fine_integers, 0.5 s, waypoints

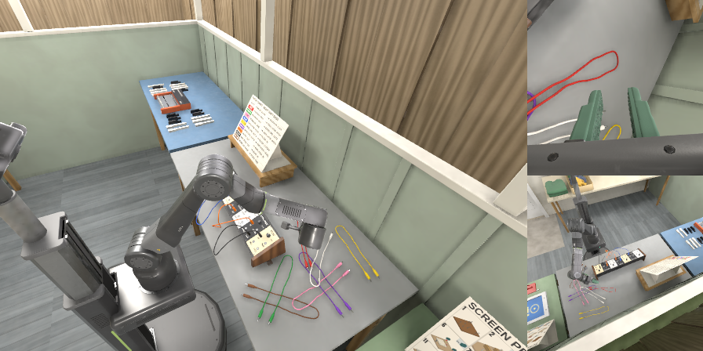R 648 -147 164, 39 63 -67, 44 51 74, 26. Base. Camera 164 -660 1012, 37 66 -65, 88 -47 2
64837,-14661,16425,8787,25669,11797,2561,0,0,0

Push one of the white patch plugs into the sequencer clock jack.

68256,-16216,13243,18174,21791,13748,2561,11,8,-4
